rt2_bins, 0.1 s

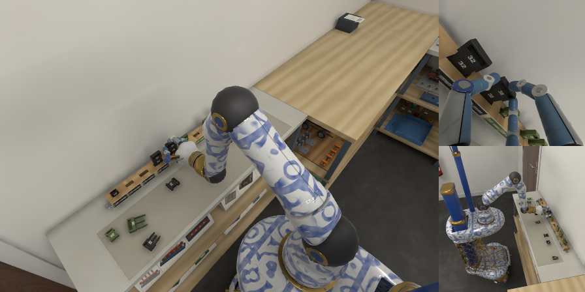R 659 -15 97, 98 -3 -21, 9 -85 52, 32, tips 0 -32 147, 2 1 143, -30 21 147. Base. Camera 101 283 793, 45 -45 -77, -73 -69 -2

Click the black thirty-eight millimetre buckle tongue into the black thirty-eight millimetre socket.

0 128 128 128 128 128 128 197 128 127 128 128 128 128 128 128 128 128 128 128
